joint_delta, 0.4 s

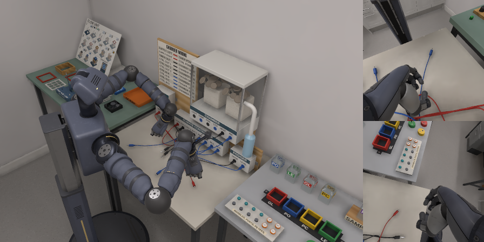R joints 119 81 -106 127 -90 97 -40, 411 -339 1059, 17 49 -85, 0 -87 -50, 9, tips 18 30 106, 18 64 108, 7 43 74, -10 40 66, -22 39 60. L joints 100 22 -123 92 -69 83 86, 466 175 897, 27 46 -85, 90 20 39, 9, tips 18 -30 106, 18 -64 108, 6 -43 74, -10 -40 66, -21 -39 60. Torso joints 701. Base. Camera -143 -1209 2133, 39 69 -61, 88 -48 1

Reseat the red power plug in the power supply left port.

R500500500500500500500501t500501500i500500500m500500500r500500500l501501500 L516577455540419586167501t500500500i500500500m500500500r500499499l500500500 B500500500
